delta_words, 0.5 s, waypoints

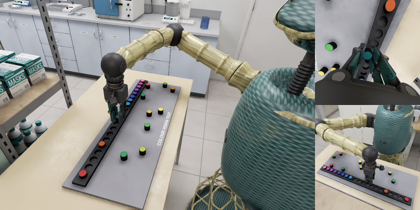R -142 542 638, -1 100 0, -97 -1 24, 22. Camera 1486, 3 60 80, 100 -4 0

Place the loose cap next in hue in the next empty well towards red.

R right 10 down 4 away 99 cw 1 close 22
